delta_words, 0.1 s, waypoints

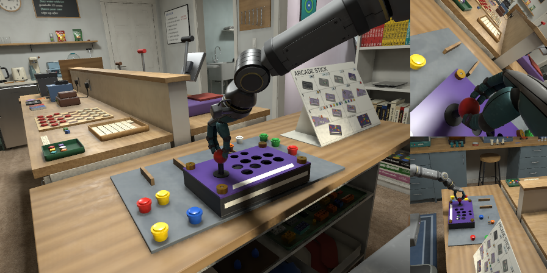R 21 231 581, 0 100 0, -48 0 88, 26, tips 13 19 104, 20 57 105, 5 58 105. Base. Camera 358, -2 31 95, 100 6 0

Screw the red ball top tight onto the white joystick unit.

R down 2 ccw 1 close 15t501507498i499496499m500498500 B500500500
